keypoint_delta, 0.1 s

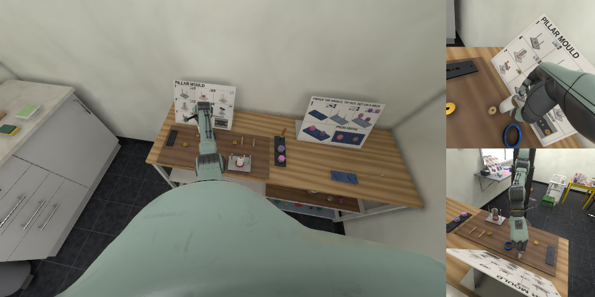R -157 819 699, 0 100 0, -33 0 95, 34, tips 19 19 148, 20 93 150, 8 52 90, -14 48 80. Camera 943, 0 86 52, 100 0 0

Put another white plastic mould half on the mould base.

R499507501501500496499500505t500500500i500499500m500500500r500500499
